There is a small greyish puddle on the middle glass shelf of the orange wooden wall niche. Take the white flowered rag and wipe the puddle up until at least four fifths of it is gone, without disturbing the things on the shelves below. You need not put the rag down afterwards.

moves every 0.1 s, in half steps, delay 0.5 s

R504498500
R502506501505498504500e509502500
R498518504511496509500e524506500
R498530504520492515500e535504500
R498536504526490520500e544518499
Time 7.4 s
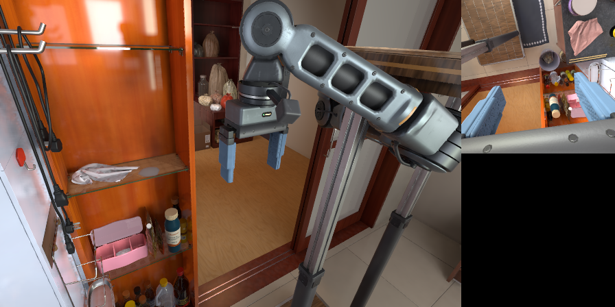C527 R517556344500600499414499450094e599537348

R501536503527486523500e543546497
R502532501529486524500e541564496
R505526498529486524500
R509524495527486523500
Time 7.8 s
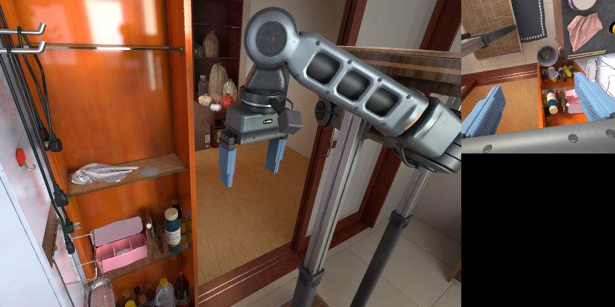C527 R516559345495600505415498448094e601537348

R513518495527486523500e528588506
R516514494527484523500e518606510
R517510490527484523500e506616516
R520506489527484523500e500606520
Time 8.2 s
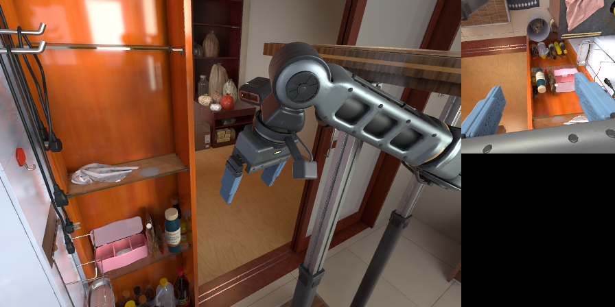C527 R516567345478594524421497439094e610545347

R523502488528484521500e500596524
R527498488528484521500e497590527
R530496487529486519500e496582529
R532494486529486519500e496572529
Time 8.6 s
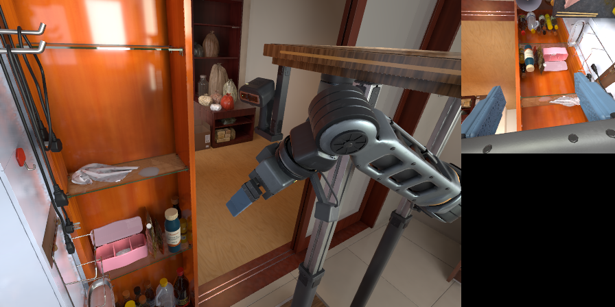C527 R519571344459582539429497430094e616565348

R534490487529484519500e497566531
R539488486529484519500e499562532
R543486486530486517500e500556530
R545486487531486518500e498552530
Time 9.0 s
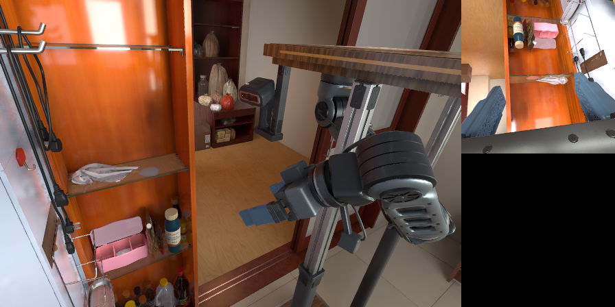C527 R523572341441565549438503422094e616587354

R549484488531486518500e499550532
R552484492532486516500e499546532
R555484494532488516500e496544533
R557484494532488516500e496542533
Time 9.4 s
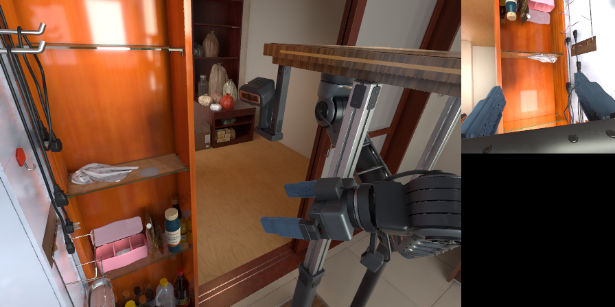C527 R531570338427544553447512416094e616601360

R562486499533488514500e497544536
R566488505534488513500e498544539
R569492513534490513500e497544542
R572496516535492511500e495544546
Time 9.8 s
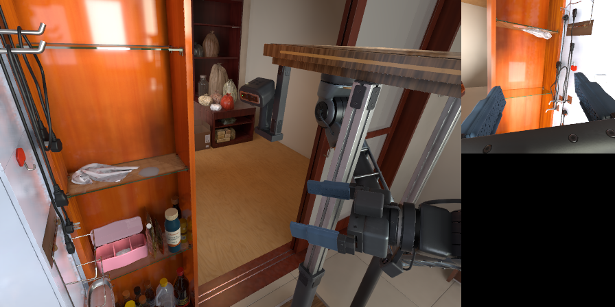C527 R542567335417521552454527416094e615612367

R575500524535492511500e487546549
R575504533535492509500e478548551
R576510540537494510500e472546555
R576514546538496508500e471544557
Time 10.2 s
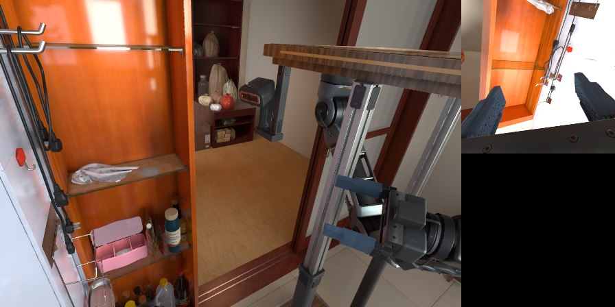C527 R555565335411499546458543420094e615622375

R572520555537498505500e479542563
R567524562537498505500e486542568
R560528568537500505500e485540574
R551532573538502503500e481538579
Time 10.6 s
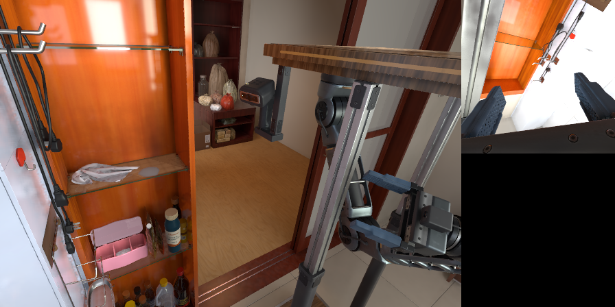C527 R571566341409481537459560432094e613632386

R540534574538502503500e482536586
R526536575538504503500e486534597
R508536576535506504500e490530609
R490536572535508504500
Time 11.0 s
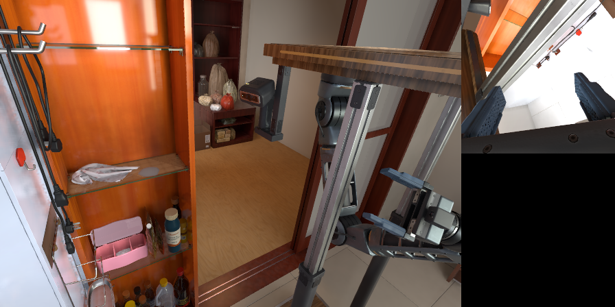C527 R587571354409468527458576450094e608642401

R473536567537512505500
R457536564537512505500
R439534561536514503500
R428532556534516502500
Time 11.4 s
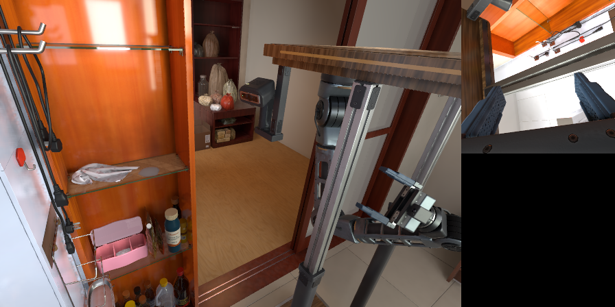C527 R594579370410459517456586475094e605650420

R423528547531514503500
R423524541528514501500
R434518530522512501500
R448512519517508501500
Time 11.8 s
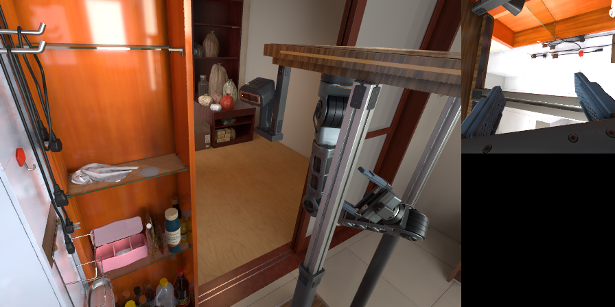C527 R587587385413452511452588503094e605654449

R467506510511506500500
hold
hold
hold
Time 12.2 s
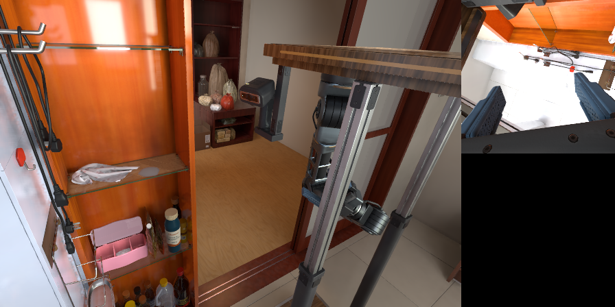C527 R570593396415449509453584528094e610650474

hold
hold
R502496495
hold
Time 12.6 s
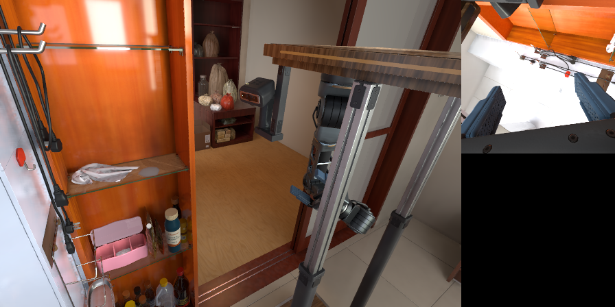C527 R564595398415448509454581535094e612648480

hold
R497498501
R474498510505502502500e496494518
R445500522512504507500
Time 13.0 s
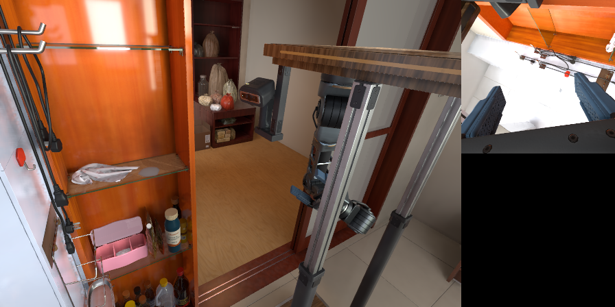C527 R564595398415448509454582535094e612648480

R416502529518508510500
R397504531521514511500
R388500532523518512500e502496510
R383498528524518510500e495504491
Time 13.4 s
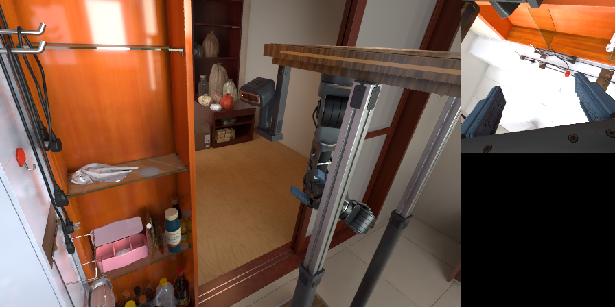C527 R563595398415448509454581535094e612648479

R382496521523522508500e490514467
R382494516521526507500e484522447
R381490512520526504500e474524430
R379486506520528500500e466526418
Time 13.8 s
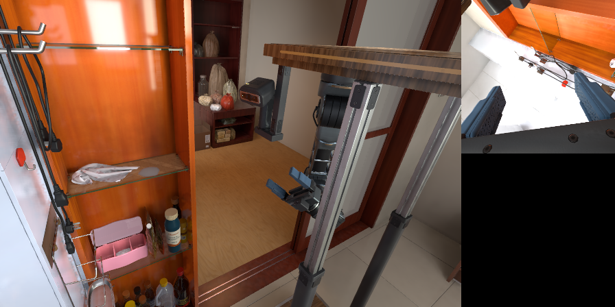C527 R543596405420440508451572550094e613646485

R378482504519530497500
R379480502516532494500
R381476503514532489500
R381472503513532484500
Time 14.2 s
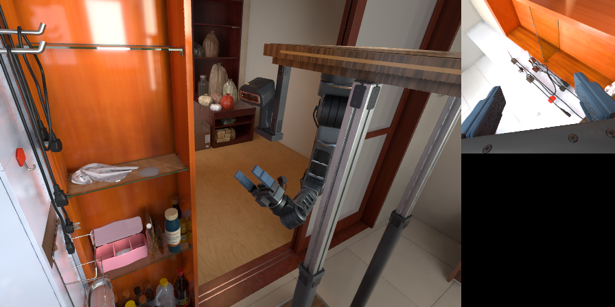C527 R517595410426433511457559568094e611649479

R379470506511530481500
R380470509508530477500
R383470514508530473500
R385470518506530470500e419464395
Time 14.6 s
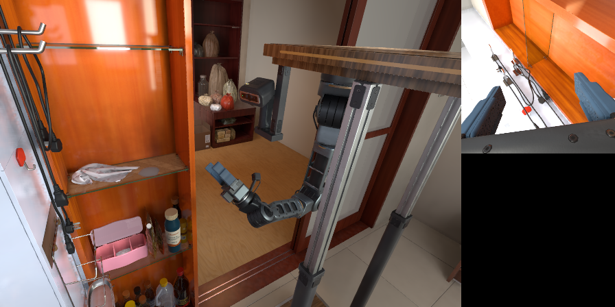C527 R490591411428433519476550583094e601654458

R391470520503528469500
R399472517500528465500
R407474523501526463500
R415478520499524462500
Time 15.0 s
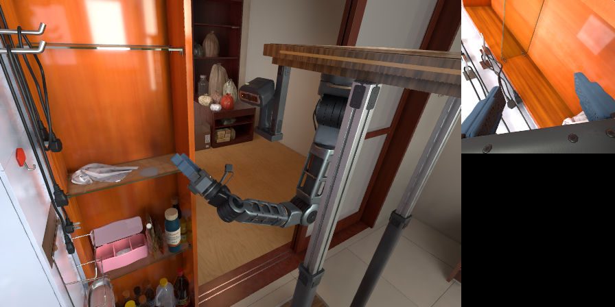C527 R464585414425442532503545589094e586652435

R426482520494522463500
R435482520493518462500e438420427
R446486518493516462500e444418432
R456490516491516461500
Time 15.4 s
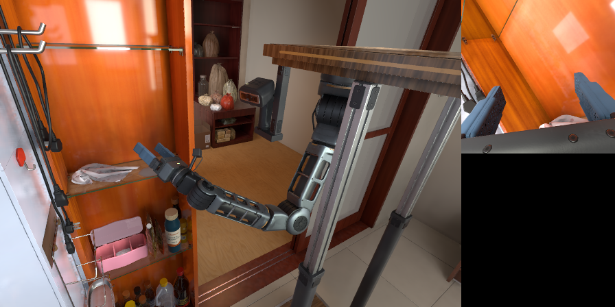C527 R440580419422460548533539586094e568643414

R466494513489514460500
R476496511487510459500
R485500509485508459500
R492504508483506460500
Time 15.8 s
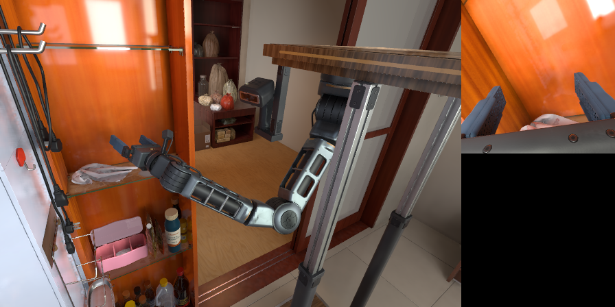C527 R424577424423483561555530578094e552627398

R499508506481502463500
R509510504479502463500e479430473
R517512501479500463500e483430475
R522512499476498465500e485436480
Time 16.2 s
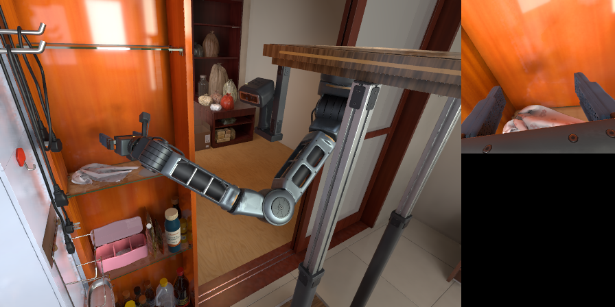C527 R416577427428512568569517570094e542610387

R527512499477496468500e487446485
R526512496479496473500e490452487
R524510495483496479500
R519506495487496485500
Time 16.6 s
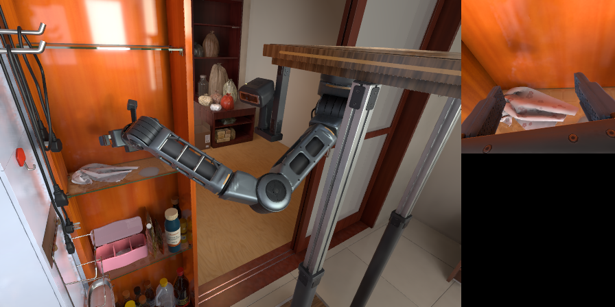C527 R416579429437541566574506567094e536594381

hold
R506496501499500497500
hold
R503496499
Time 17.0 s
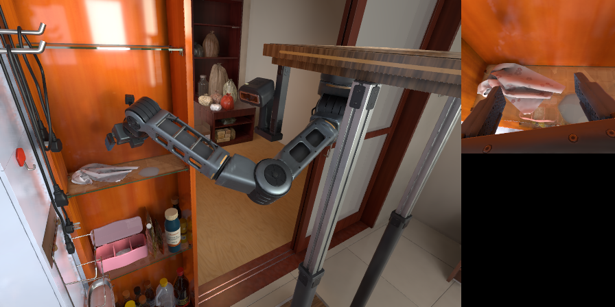C527 R421583428447564556573501569094e533582377

R501498498
R483504499500498500500
R462514501
R444526504499496502500
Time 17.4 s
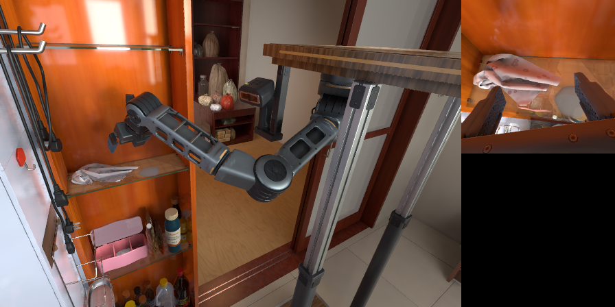C527 R423584428450569552572500570094e533579376

R433536504499494502500
R431544503500492500500e461494544
R436548501500492500500e463494545
R444556499499494502500e469504545
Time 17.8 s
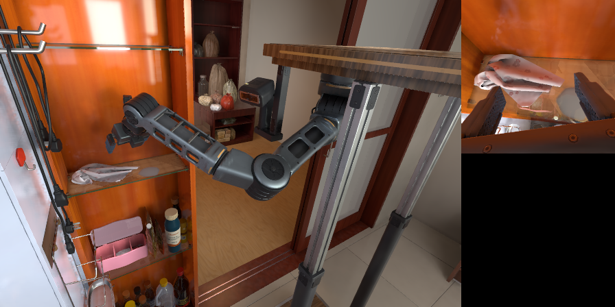C527 R420585428449569552571499570094e532579378

R454562502499494502500e475512543
R471558501499494502500e487518529
R487548499499494502500e495520515
R497534497
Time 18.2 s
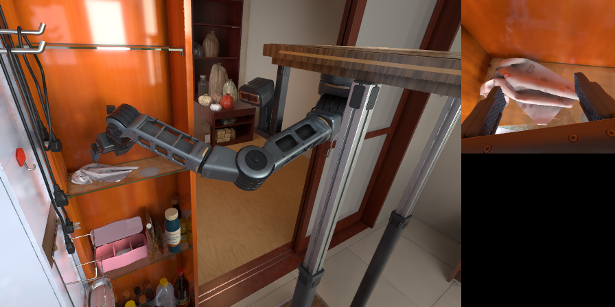C527 R405595429448569550568499573094e523578386

R501522498
R503510499
R504504500
R504500500
